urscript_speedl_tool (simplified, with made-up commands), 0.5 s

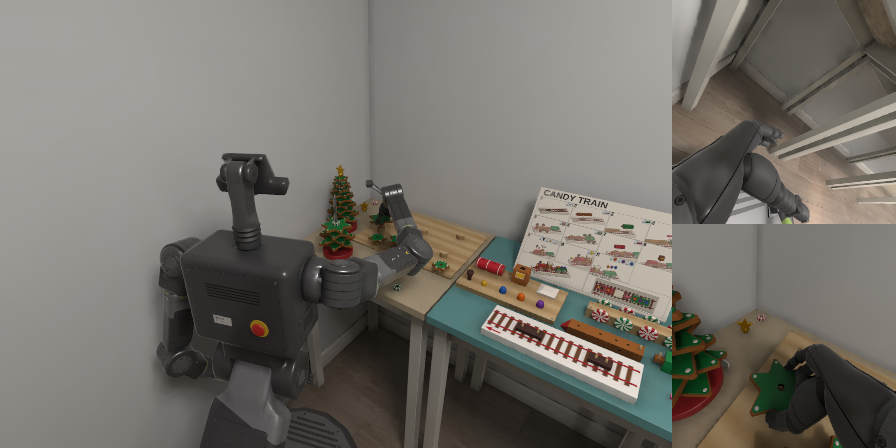R 146 749 1365, -35 91 21, 52 0 85, 40, tips 15 10 124, 16 85 125, 6 43 66, -10 40 58, -21 40 53. L -187 1177 909, 85 22 -48, -39 -33 -86, 96, tips 15 12 123, 21 -106 124, 4 -106 125, -13 -107 122, -28 -104 102. Base. Camera 1670, -3 49 87, 100 6 0

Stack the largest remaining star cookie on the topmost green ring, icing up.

right: speedl(in_tool([0.124, -0.099, -0.153, 0.24, 0.00, -0.55]), a=5)
right: rq_move(189)
right: set_thumb([0.000, 0.000, 0.000])
right: set_index([0.000, 0.000, 0.000])
right: set_middle([0.000, 0.002, -0.003])
right: set_ring([-0.002, 0.003, -0.004])
right: set_little([-0.001, 0.002, -0.002])
left: speedl(in_tool([0.000, 0.000, 0.000, 0.00, 0.00, 0.00]), a=5)
left: rq_move(0)
left: set_thumb([0.000, 0.000, 0.000])
left: set_index([0.000, 0.000, 0.000])
left: set_middle([0.000, 0.000, 0.000])
left: set_ring([0.000, 0.000, 0.000])
left: set_little([0.000, 0.000, 0.000])
set_base([0.000, 0.000, 0.000])
